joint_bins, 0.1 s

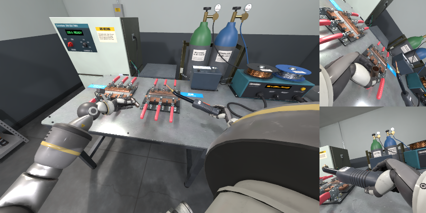R joints -32 31 41 103 0 10 101, 391 -573 116, 90 20 -39, 38 -81 46, 34, tips 10 15 104, 17 63 105, 3 61 105, -11 58 102, -24 57 92. L joints 62 8 -52 80 -109 42 -106, 626 -195 212, -29 -94 -16, -90 21 39, 15, tips 12 -24 104, 17 -50 105, 4 -52 105, -11 -48 102, -23 -48 92. Torso joints 232. Head -36 40. Camera 192 -50 542, 62 -45 -64, -58 -81 0

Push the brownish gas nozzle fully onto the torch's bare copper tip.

129 127 125 132 127 131 126 61 130 128 128 128 128 128 128 129 128 128 128 128 129 129 128 132 130 133 125 132 133 136 0 128 128 128 128 128 128 128 128 128 128 128 128 128 128 128 128 128 128
